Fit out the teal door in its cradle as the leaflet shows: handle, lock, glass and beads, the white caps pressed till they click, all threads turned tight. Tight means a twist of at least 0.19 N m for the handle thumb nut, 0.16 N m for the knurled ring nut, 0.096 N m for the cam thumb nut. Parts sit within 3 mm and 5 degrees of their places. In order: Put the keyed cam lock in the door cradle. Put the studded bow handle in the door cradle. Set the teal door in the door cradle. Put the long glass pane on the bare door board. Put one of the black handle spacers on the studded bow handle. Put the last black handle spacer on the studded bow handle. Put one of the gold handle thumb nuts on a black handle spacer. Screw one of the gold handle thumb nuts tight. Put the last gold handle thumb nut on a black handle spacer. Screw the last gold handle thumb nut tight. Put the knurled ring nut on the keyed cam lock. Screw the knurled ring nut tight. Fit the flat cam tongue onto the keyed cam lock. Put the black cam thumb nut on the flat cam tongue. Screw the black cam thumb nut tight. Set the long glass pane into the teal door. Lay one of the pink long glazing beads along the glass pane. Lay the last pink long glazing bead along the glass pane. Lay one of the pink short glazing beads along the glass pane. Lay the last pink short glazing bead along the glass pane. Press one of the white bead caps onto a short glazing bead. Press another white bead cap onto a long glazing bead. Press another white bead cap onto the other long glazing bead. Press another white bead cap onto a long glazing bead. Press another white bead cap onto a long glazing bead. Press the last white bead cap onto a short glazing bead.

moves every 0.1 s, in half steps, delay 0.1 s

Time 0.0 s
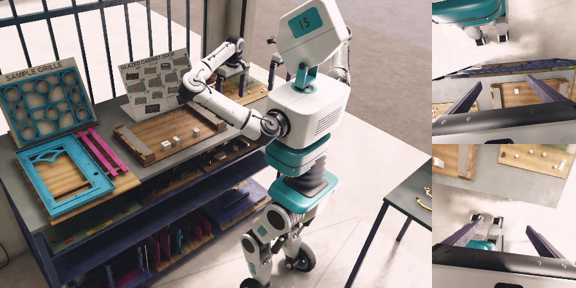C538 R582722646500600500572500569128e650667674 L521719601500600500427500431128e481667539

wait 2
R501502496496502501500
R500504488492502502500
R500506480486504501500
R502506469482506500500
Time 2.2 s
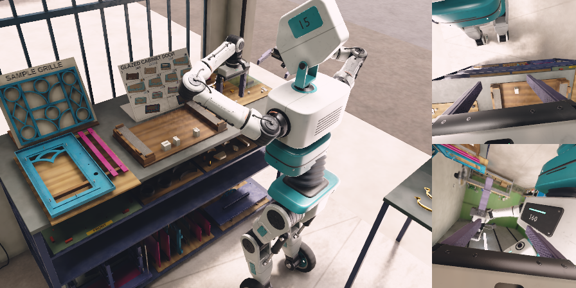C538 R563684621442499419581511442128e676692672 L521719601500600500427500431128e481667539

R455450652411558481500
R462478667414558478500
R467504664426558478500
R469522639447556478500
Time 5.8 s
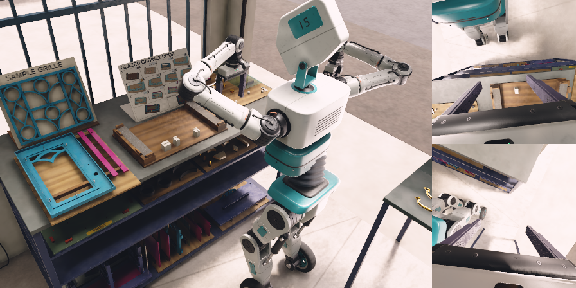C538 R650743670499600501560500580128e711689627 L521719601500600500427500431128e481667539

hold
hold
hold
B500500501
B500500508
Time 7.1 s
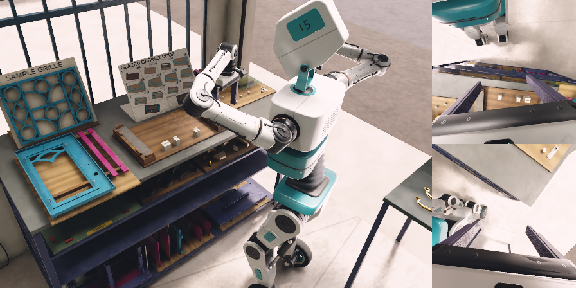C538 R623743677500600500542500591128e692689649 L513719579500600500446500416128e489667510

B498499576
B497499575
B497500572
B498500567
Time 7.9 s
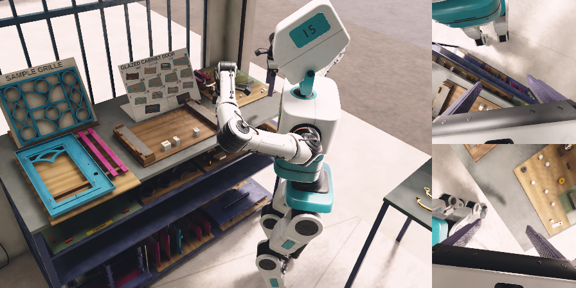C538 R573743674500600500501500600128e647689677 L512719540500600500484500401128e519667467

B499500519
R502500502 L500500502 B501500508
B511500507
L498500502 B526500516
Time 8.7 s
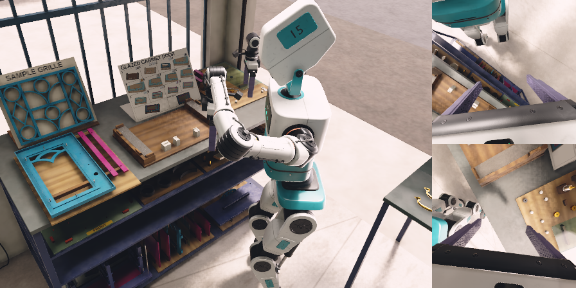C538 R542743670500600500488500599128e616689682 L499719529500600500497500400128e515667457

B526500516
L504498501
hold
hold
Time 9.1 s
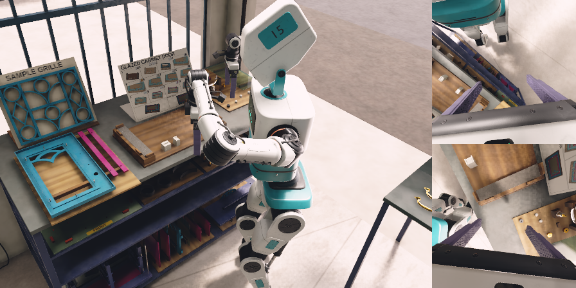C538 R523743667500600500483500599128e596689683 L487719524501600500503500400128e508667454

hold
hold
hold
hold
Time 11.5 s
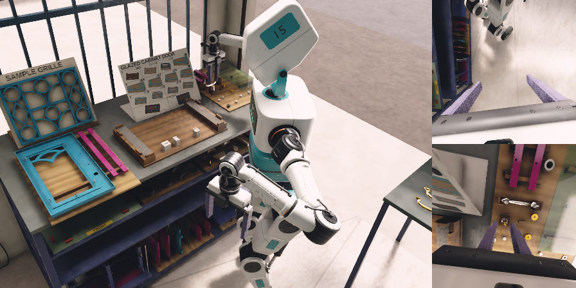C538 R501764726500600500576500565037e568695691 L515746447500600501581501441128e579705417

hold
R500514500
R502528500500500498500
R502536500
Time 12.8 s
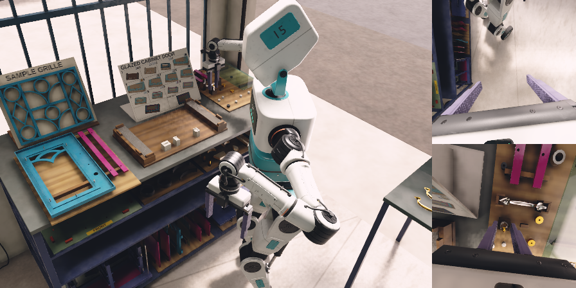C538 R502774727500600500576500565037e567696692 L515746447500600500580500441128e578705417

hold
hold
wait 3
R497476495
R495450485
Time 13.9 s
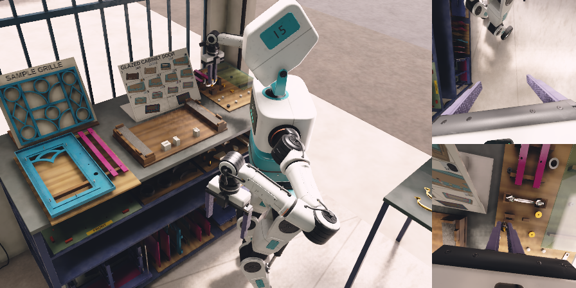C538 R499759720500600500576500565017e568695691 L515746447500600500580500441128e578705417

R459472396
R455492389
R455500387
R455502387
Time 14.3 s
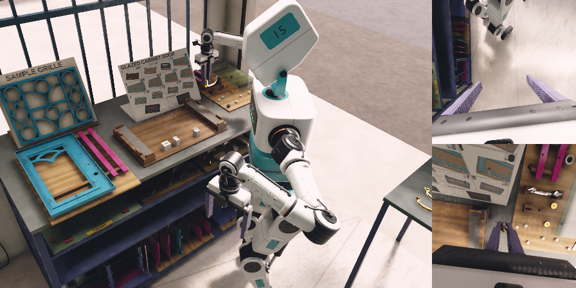C538 R491752699500600501576499565017e564696692 L515746447500600500580500441128e578705417

R455500387
R455500387
R455500387e425524491
R455502387e419520482 Le496506501
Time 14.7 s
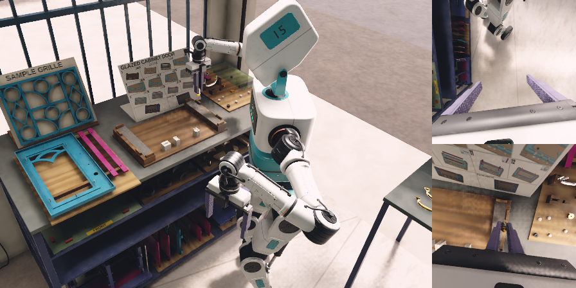C538 R481752674500600500576499565017e552702691 L515746447500600500580500441128e578705417

R453500389
R455502389
R455500387
R455500387e411502455
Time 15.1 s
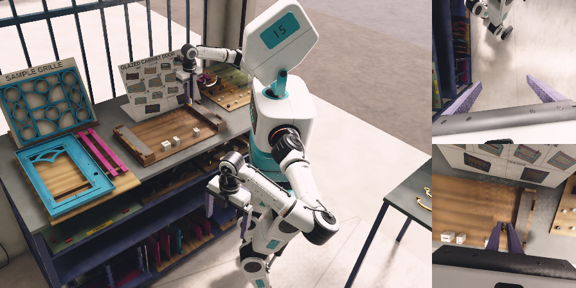C538 R471752649501600500576499565017e533707685 L515746447500600500580500441128e578706417

R455500387e419484453
R455498389e419482443
R455500389e422478436
R455502389e424482427
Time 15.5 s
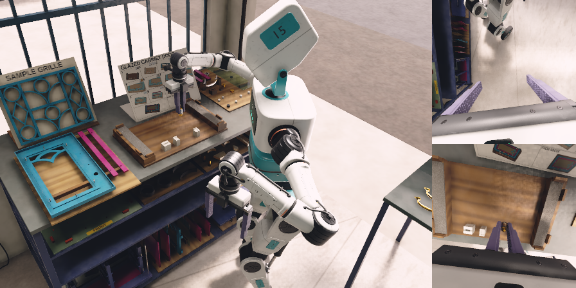C538 R461752625501600500576499565017e514706674 L515745447500600500580500441128e578706417

R455504389e432490424
R456510393
R464530411
R475550436
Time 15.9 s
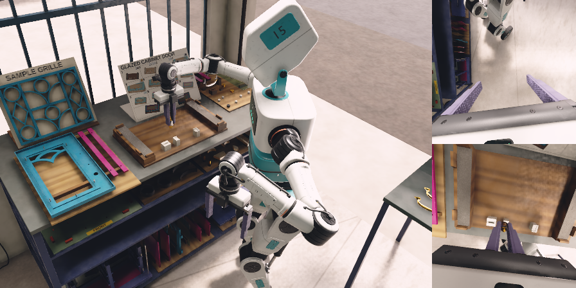C538 R452754600501600500576499565017e498703656 L515746447500600500580500441128e578707417

R485552464
R493542485
R497522495
hold
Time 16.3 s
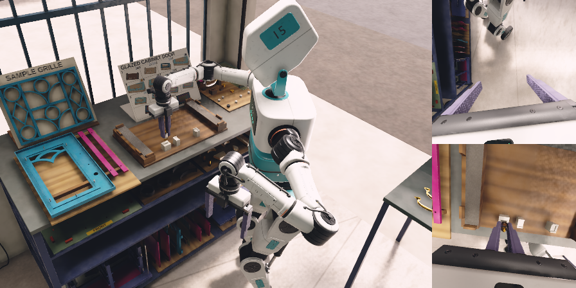C538 R448763591501600500576500565017e494708649 L515746447500600500580500441128e578707417

R500500500
hold
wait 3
R500502502
R500504502
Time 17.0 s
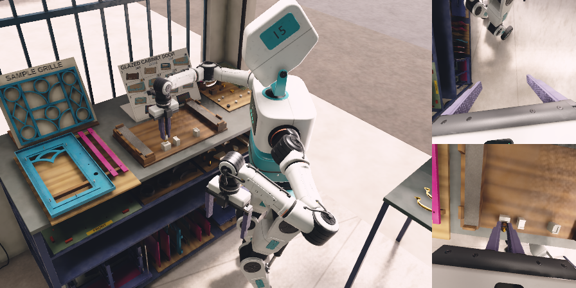C538 R448764591500600500576500565017e494708649 L515746447500600500580500441128e578707417

R500506502
R500506502
R500506500
R500508500
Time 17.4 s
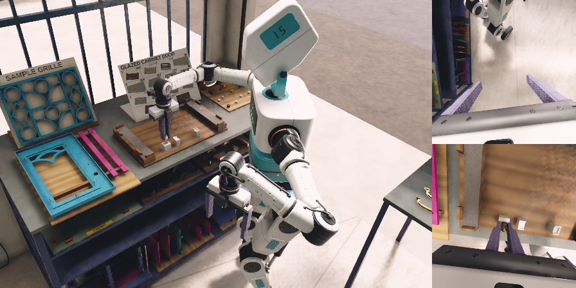C538 R448766591500600500576500565017e494709649 L515746447500600500580500441128e578707417

R500510500
R500512500
R500512500
R500510500
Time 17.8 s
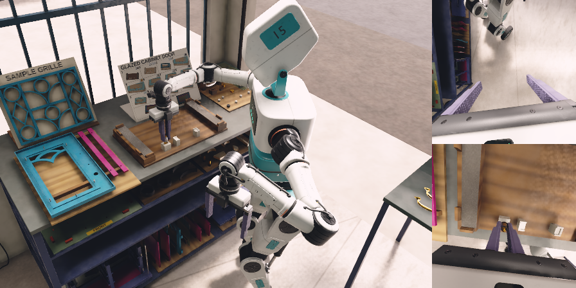C538 R448768591501600500576500565017e494710649 L515746447500600500580500441128e578707417

R500510500
R500512500
R500512500
R500510500
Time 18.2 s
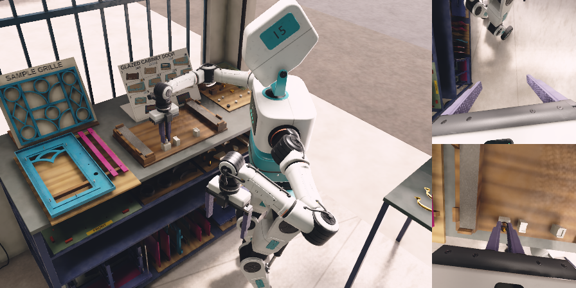C538 R448771591500600500576500565017e495711649 L515746447500600500580500441128e578707417

R500508500
hold
hold
R500502500500500500519
hold
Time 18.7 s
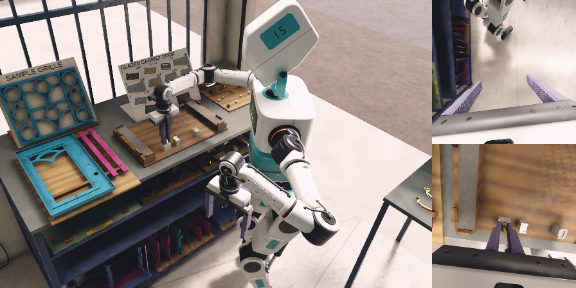C538 R448772591500600500576500565017e495712649 L515746447500600500580500441128e578707417

hold
hold
R501486504500500500540
R504462509500500500540
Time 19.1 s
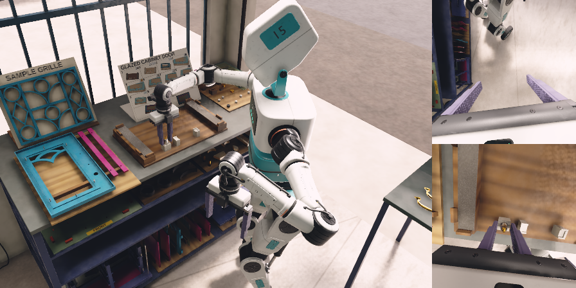C538 R448772591500600500576500565047e495712649 L515746447500600500580500441128e578707417

R510444529500500500540
R520440557500500500539
R528452588e542476567
R536478609e562484584
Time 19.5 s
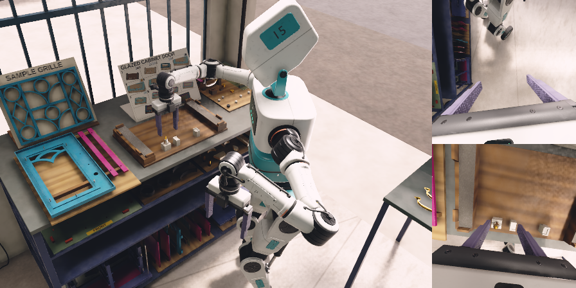C538 R451760600500600500576500565077e497708655 L515746447500600500580500441128e578707417

R538496619
R540502620
R538500621
R538500621
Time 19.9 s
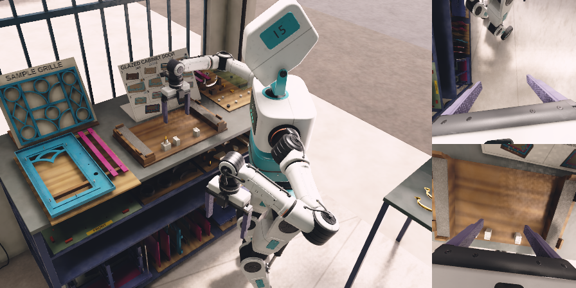C538 R459759626500600499576501565115e513706673 L515746447500600500580500441128e578706417

R540500620
R540500620
R538500621
R539500623
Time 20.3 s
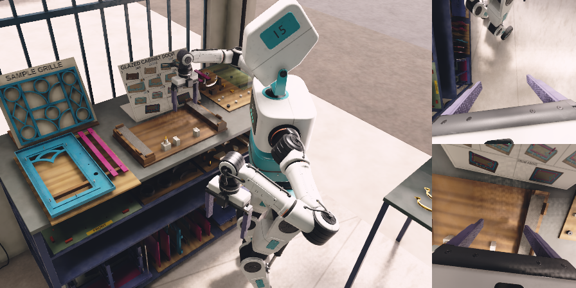C538 R468759653500600499576501565115e532704685 L515746447500600500580501441128e578706417

R539500623
R538500621
R540500620
R540500620
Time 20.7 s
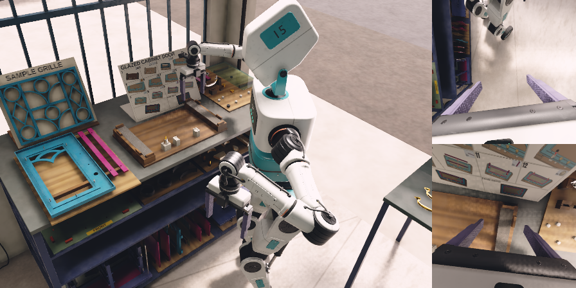C538 R476759679500600499576500565115e548702690 L515746447500600500580500441128e578706417

R538500621
R538500621
R538498621
R538498621
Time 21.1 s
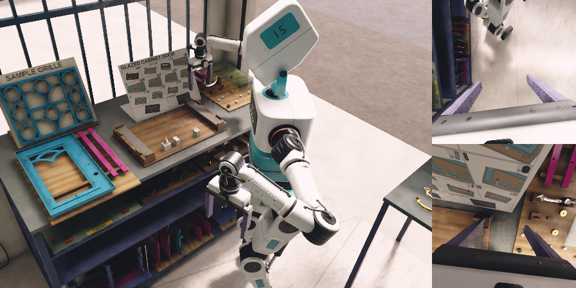C538 R485759706500600499576501565115e557700692 L515746447500600500580500441128e578706417

R538500621
R539502623
R535500615
R531502604504500501500
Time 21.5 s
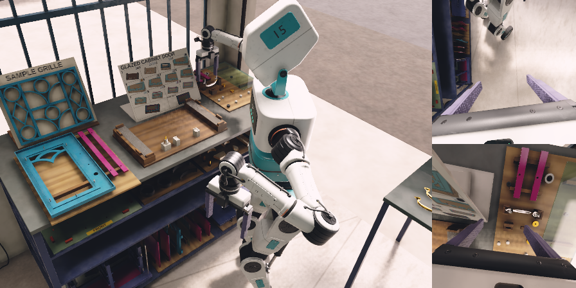C538 R494759733500600499576501565115e556700691 L515746447500600500580501441128e578706417

R522512577
R510526541
R501528516
hold
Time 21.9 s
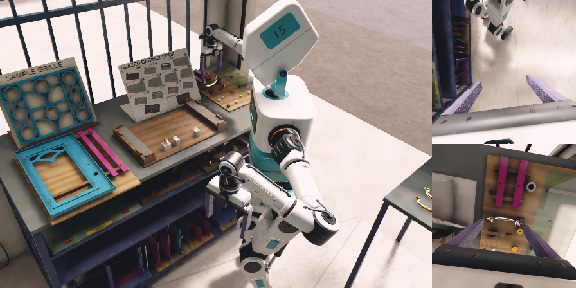C538 R498762746500600499576501565115e548702690 L515746447500600500580500441128e578706417

R498502500
hold
hold
hold
R502516500500500498500
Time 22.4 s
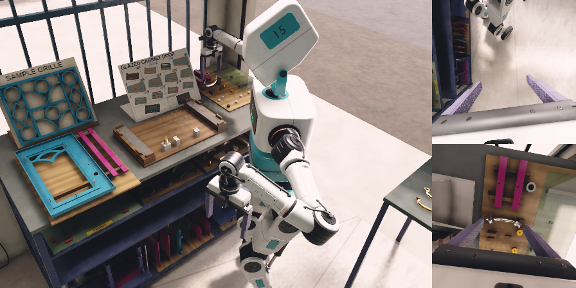C538 R498763746500600500576500565115e548702690 L515746447500600500580500441128e578706417

R504532499
R502536500
R500528500
R500516500
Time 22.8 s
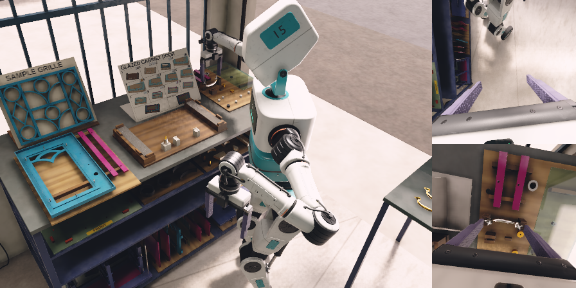C538 R498769746501600500576499565115e548703690 L515746447500600500580500441128e578706417

hold
hold
R500500500500502500460
R500500500500502500460
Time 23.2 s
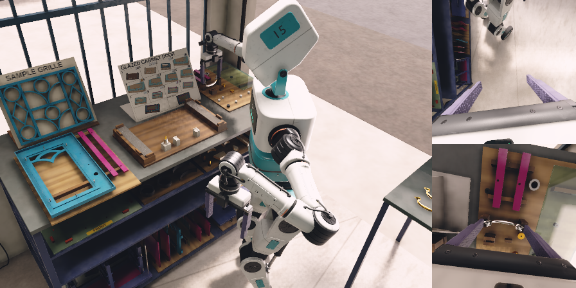C538 R498771746501600500576499565115e548704690 L515746447500600500580500441128e578706417

R500500500500500500460
hold
R500500500500500500460
R500500500500500500460
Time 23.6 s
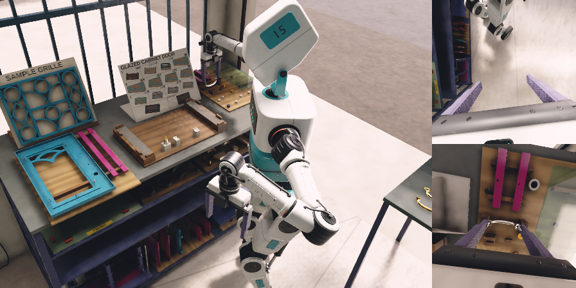C538 R498771746501600500576499564093e548704690 L515746447500600500580500441128e578706417

R500500500500500500490
R500500500500500500490
R500500500500500500490
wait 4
R499476494
R495448485
R494424469
R490416451
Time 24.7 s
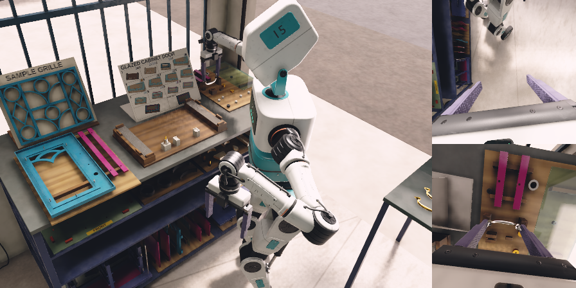C538 R498765745501600500577499564093e550702691 L515746448500600500580500441128e578706417

R485426427
R479446404
R477472386
R476492380
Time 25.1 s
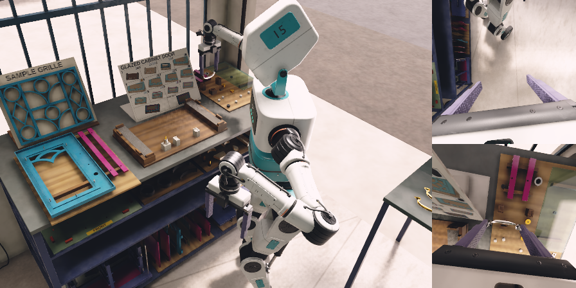C538 R495750730500600502577499564093e557699692 L515746447500600500580500441128e578706417

R475502376
R475502376
R475502376
R475502376
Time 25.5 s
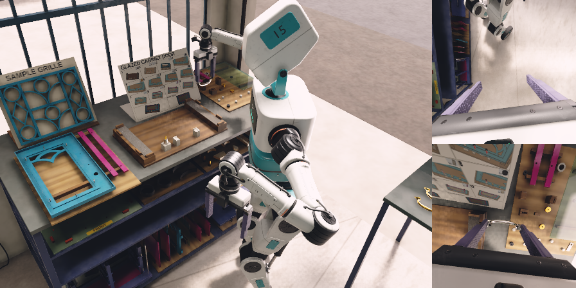C538 R490749704501600502577498564093e562698692 L515746447500600500580500441128e578706417

R473502377
R473502377
R473502377
R473502377e437516492
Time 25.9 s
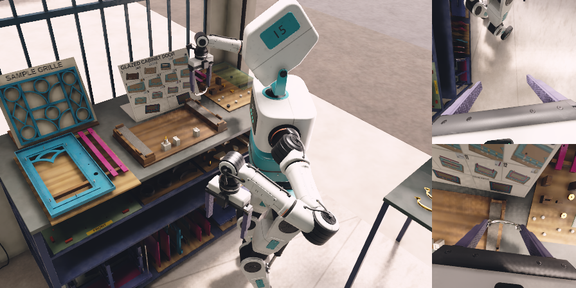C538 R484749677500600501577499564093e555700691 L515746447500600500580500441128e578706417

R476500378e428512488
R476500378e420510479
R474500379e415516472
R474500379e411516465
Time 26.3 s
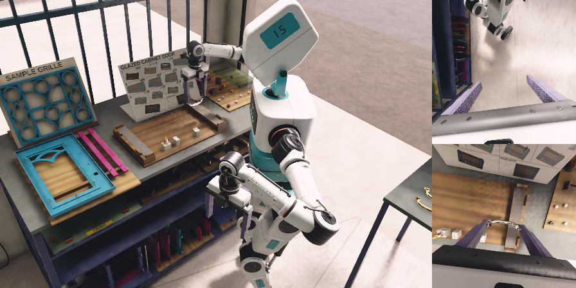C538 R479749651500600501577499564093e540703688 L515746447500600500580500441128e578706417

R476500380e409508455
R476504382e417496453
R478522392e427500451 L500502500
R482542408
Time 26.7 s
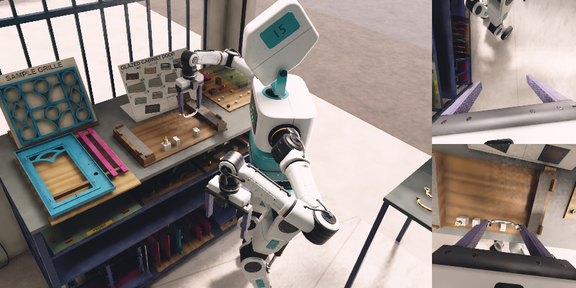C538 R474749625501600501577499564093e520704678 L515745447500600500580500441128e578706417

R488556439
R494560469
R498554488
R500544498
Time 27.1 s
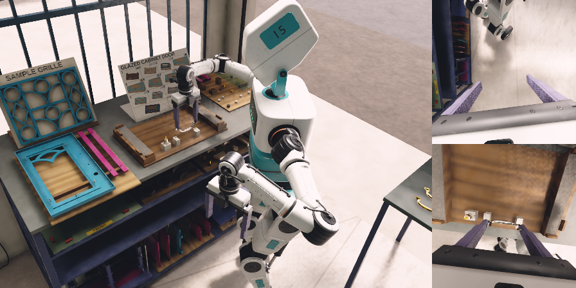C538 R471760610501600501577499564093e511709671 L515746447500600500580500441128e578706417

R500524502
hold
hold
hold
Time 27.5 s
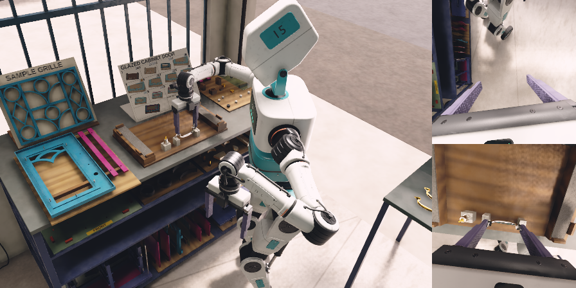C538 R471766610500600500577500564093e512711671 L515746447500600500580500441128e578706417

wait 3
R498502500
R498506500
R500506500
R500506500
R500506500
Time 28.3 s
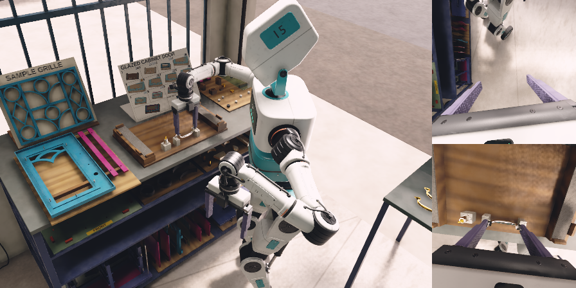C538 R471767610501600500577500564093e512712671 L515746447500600500580500441128e578706417

R500508500
R500508500
R500508500
R500508500
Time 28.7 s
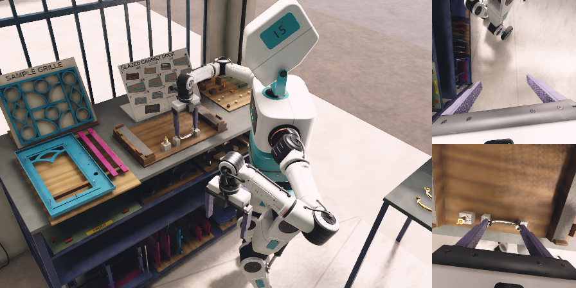C538 R471769610501600500576499564093e512712671 L515746447500600500580500441128e578706417

R500508500
R500508500
R500508500
R500506500
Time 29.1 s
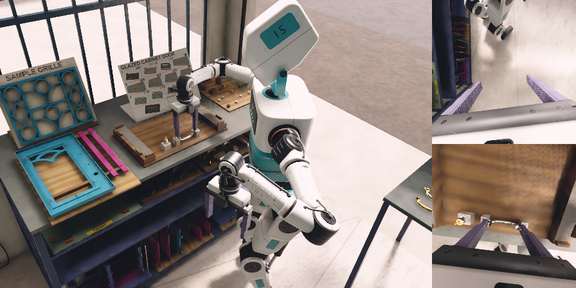C538 R471770610501600500576500564093e512713672 L515746447500600500580500441128e578706417

hold
hold
R500504500500500500519
hold
hold
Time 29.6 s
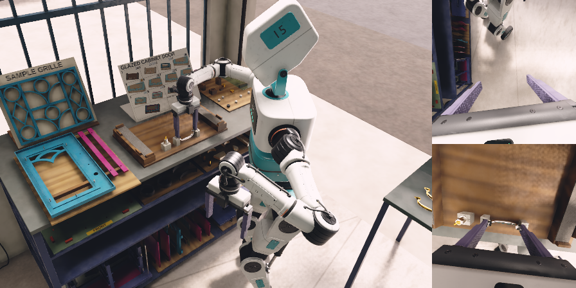C538 R471771610500600500576500564093e512713671 L515746447500600500580500441128e578706417

R500502500
hold
hold
R500490500
R500472500
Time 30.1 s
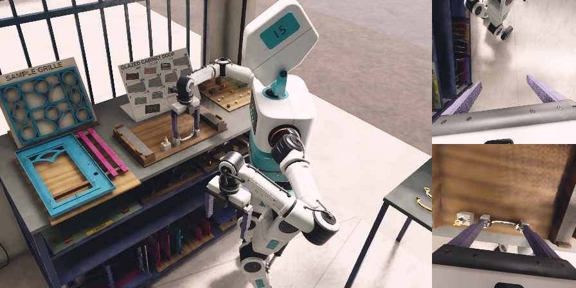C538 R471771610501600500576499564112e512713672 L515746447500600500580500441128e578706417

R500456500
R500446500
R500448500
R500460500
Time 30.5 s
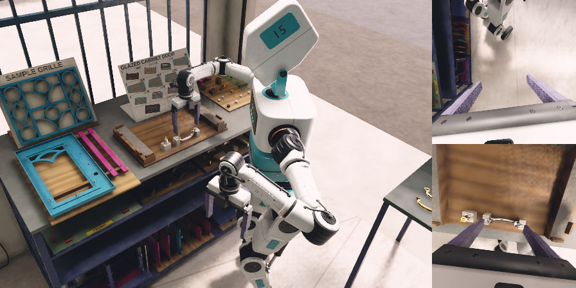C538 R471763610500600500577500564112e511710671 L515746447500600500580500441128e578706417

R498476500
hold
hold
hold
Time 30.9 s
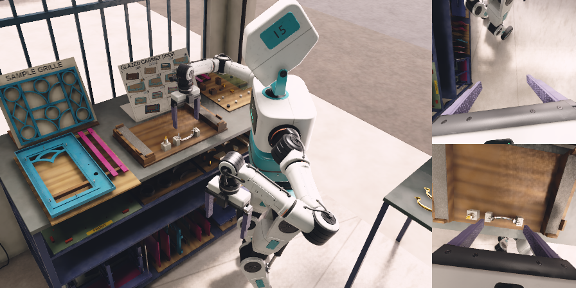C538 R470757610500600500577500564112e511708671 L515746447500600500580500441128e578706417

hold
hold
B499500505
B499500514
B500500524
